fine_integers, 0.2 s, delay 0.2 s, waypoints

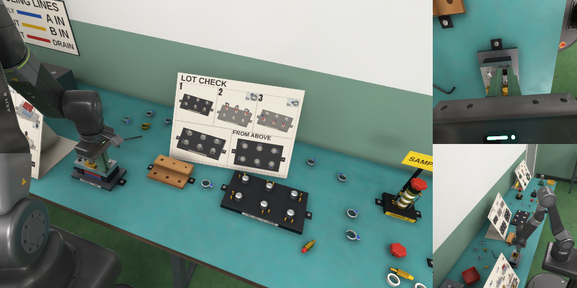R 381 79 78, 0 1 -100, -100 1 0, 8. Base. Camera -40 -415 716, 70 23 -68, 36 -93 5
38064,7934,7845,-22141,22276,118,781,0,0,0

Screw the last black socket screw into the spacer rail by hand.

38002,7810,7798,-17112,26380,19,1681,18,62,-3
